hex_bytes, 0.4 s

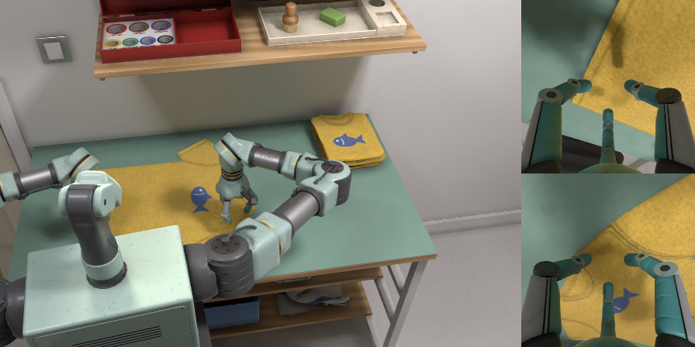R -67 1166 1029, 0 100 -1, -99 0 -16, 55, tips 0 -36 146, 30 18 146, -30 18 146. L -444 1165 966, 0 100 0, 36 0 93, 55, tips 0 35 147, 31 -18 147, -31 -18 147. Base. Camera 1993, 1 70 71, 100 -1 0

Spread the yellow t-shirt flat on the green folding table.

8077FF8807EB7DF7E39CA8008008008008008008008008008137F48947FF7E57E39C8800800800800800800800800800800800800
